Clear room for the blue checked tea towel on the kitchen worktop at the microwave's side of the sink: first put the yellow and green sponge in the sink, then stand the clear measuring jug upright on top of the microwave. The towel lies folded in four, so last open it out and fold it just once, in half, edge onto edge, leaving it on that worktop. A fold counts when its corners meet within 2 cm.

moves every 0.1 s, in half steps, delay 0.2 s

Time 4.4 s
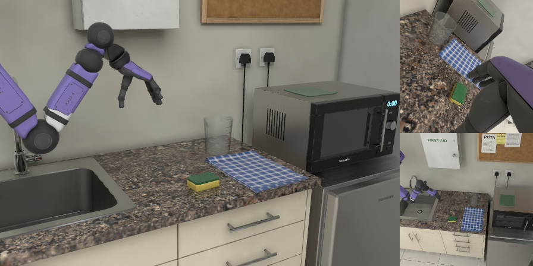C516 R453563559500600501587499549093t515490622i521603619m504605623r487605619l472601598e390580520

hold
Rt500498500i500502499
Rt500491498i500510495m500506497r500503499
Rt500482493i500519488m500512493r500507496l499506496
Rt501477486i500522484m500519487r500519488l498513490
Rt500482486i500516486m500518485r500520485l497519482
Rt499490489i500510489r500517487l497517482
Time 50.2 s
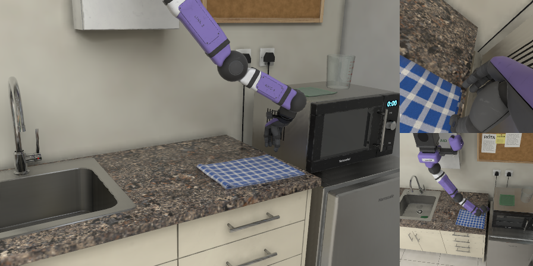C516 R573621628501600497469503595053t515514622i521582623m504582623r488584619l472585606e527537576

R473538515499484498500
R485534508
R495530503
R502518501
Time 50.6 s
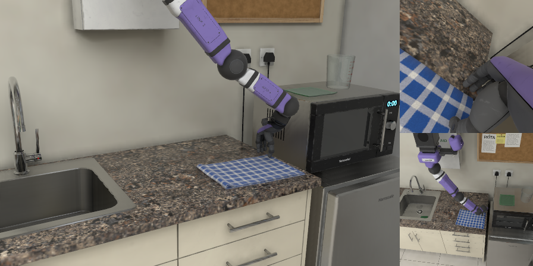C516 R566629632502600495457505590056t515512622i521583623m504583623r488584619l472585606e527536580

hold
hold
hold
R497504497m499501501
R497500497t499503500i500498500m499498501r500497500l500498501
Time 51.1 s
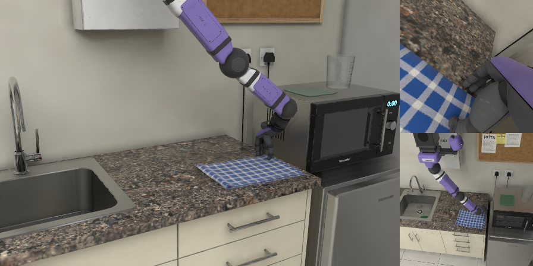C516 R566631633503600496457505590055t516512622i521583623m505582622r488584619l472585606e528535581

Rt500509499i500495500m500498500r500494500l500494501
Rt502525495i500486499m500493499r500494500
Rt503538488i499478497m501488498r500495500l500495501
Rt499493501i500504500m500500501r500502500l500503500
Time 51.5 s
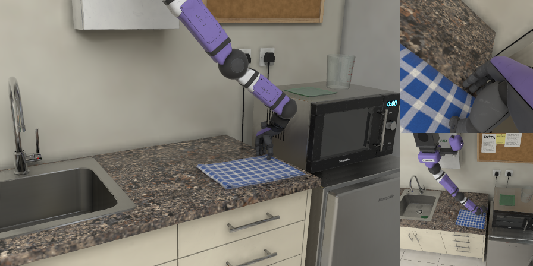C516 R566631632503600496457505590052t515514622i521581623m504582623r488581619l472583606e528535580

Rt498481504i500504501m500502501r500498500l500499500
Rt499490504i500497500m500496500r500490500l501490501
Rt500494501i500498500m500499500r500497500l500498500
Rt502516496i500489498m500493499r500494500l500494501
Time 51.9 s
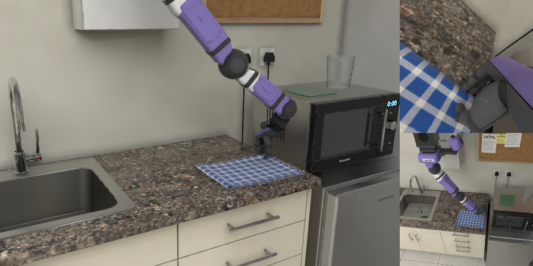C516 R566631632502600496457505590035t515525620i521574623m504576623r488579619l472580607e528535580

Rt500498501i501505500m500500501r500502500l500501500
hold
Rt499499501i500502500m499500500r500496500l500496500
Rt501517495i499489499m500495499r500494500l500495500
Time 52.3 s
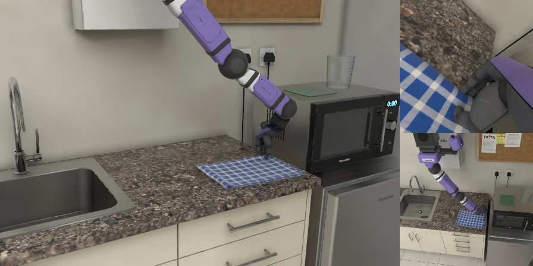C516 R566631632502600495457505590024t516529620i521566622m504572622r488572619l472574608e528535580

Rt503531487i499481496m500491497l500495500
Rt504529487i500483496m501491497r500497500l500497500
Rt501512496i500491498m500494499r500496500l500496500
Rt501509497i500489497m500495499r500496500l500496500
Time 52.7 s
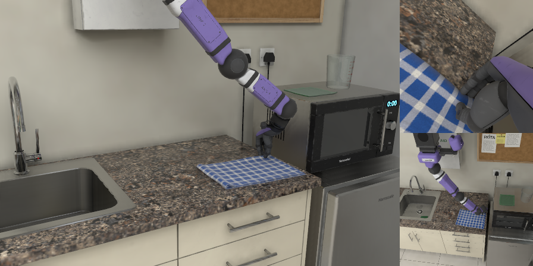C516 R566631632502600495457505590009t516540617i520561621m504568622r488568620l472569608e528535580

Rt501506498m500496500r500495500l500495500
Rt503516491i499483494m500492498r500495500l500495500
R500502500t502514493i499484495m500494499r500496500
Rt503519489i499481493m500493498r500497500l501497500
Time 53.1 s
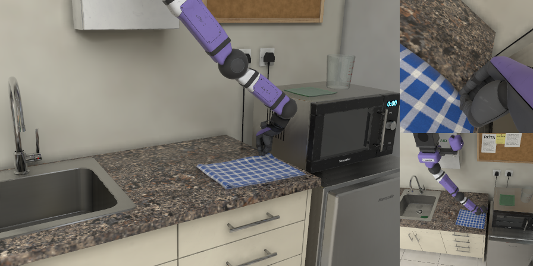C516 R566631632502600496457505590000t517549614i521559621m504561620r488563620l472565608e528535580

Rt504520487i499479492m500494498r500497500l501497500
Rt504520487i499479492m500494498r500497500l500497500
Rt504517490i498481493m500496499r500497500l500497500
Rt499487509i496495499m500505504r500497500l500496499
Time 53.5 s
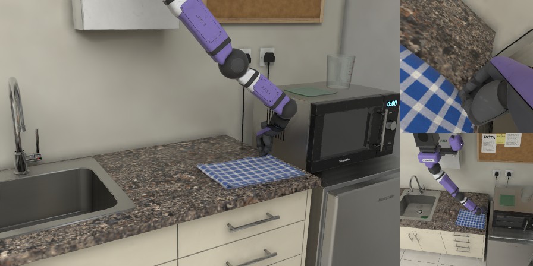C516 R566631632502600495457505590000t516552614i522557622m504555619r488558620l473560608e528535580

Rt500489509m500502504r500495500l500494499
Rt500491507r500495500l500496499
Rt501495505m500499502r500494500l500499500
Rt502496504m500497501r500495500l500497499
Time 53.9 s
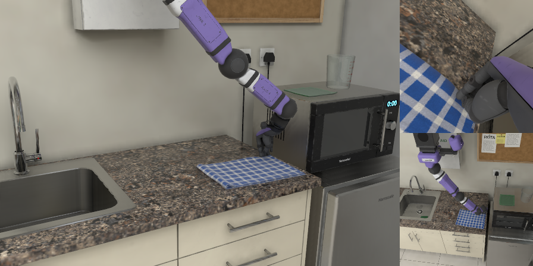C516 R566631632502600496457505590000t514551617i523552620m504555621r488554620l472555607e528535580

Rt502497503m500496500
Rm500495500
Rm501494499l500499500
Rt503504498i498491496m501497498
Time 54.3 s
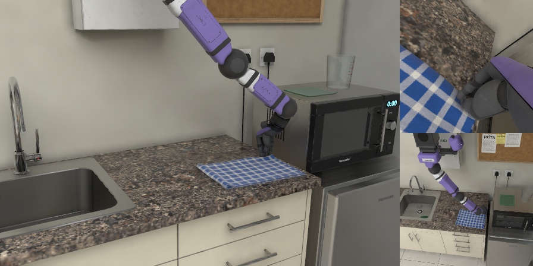C516 R566631633503600496457505590000t513551620i523553621m503553623r488548620l472551606e528535580

Rt505518489i497483492m501493495
Rt508531478i496476488m501488493
Rt508532476i496475487m502486493
hold
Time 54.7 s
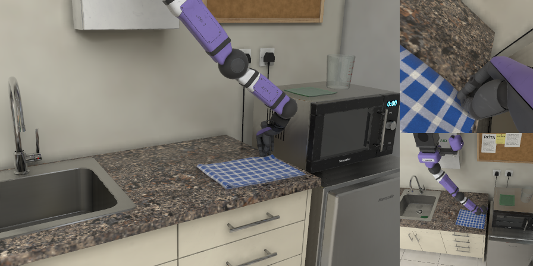C516 R566631633503600496457505590000t513551619i522552620m504553623r488548620l472550606e528535580

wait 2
Rt509528478
R499502498
R493492489499508502500
R487480479501516504500
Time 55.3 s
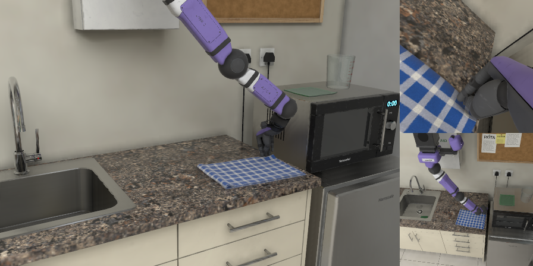C516 R566631633503600496457505590000t513555617i522549619m502551623r488547620l472550606e528535580

R483476474502520501500t509527479
R488474478503522497500
R484474478501528498500
R485474479499530502500
